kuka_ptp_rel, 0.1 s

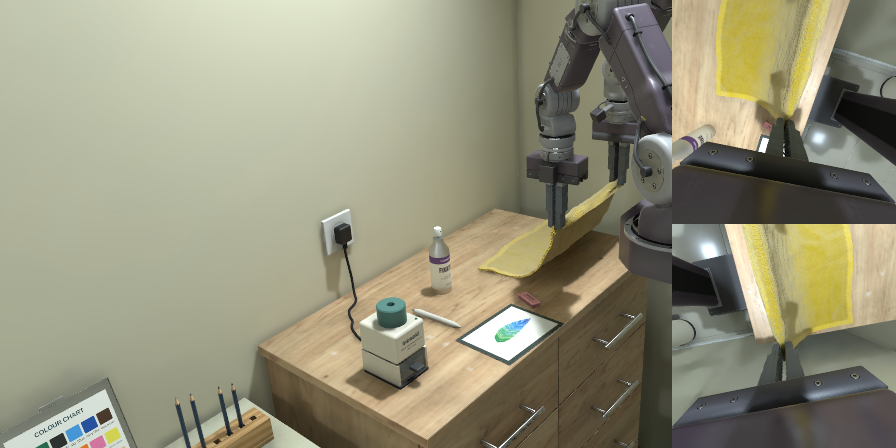R joints 18 31 119 0 31 -110, 378 -288 163, 0 0 -100, 100 4 0, 8. L joints -31 34 110 0 35 -56, 370 -1 164, 0 0 -100, -100 -4 0, 5. Torso joints 767. Camera -308 1177 762, 70 -60 -39, -68 -72 -12

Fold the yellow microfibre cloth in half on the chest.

R: PTP_REL {A1 -0.36, A2 3.25, A3 -2.36, A4 0.00, A5 -0.88, A6 0.36}
R: GRIP(6.2)
L: PTP_REL {A1 0.61, A2 2.89, A3 -1.88, A4 0.02, A5 -1.00, A6 -0.63}
L: GRIP(4.4)
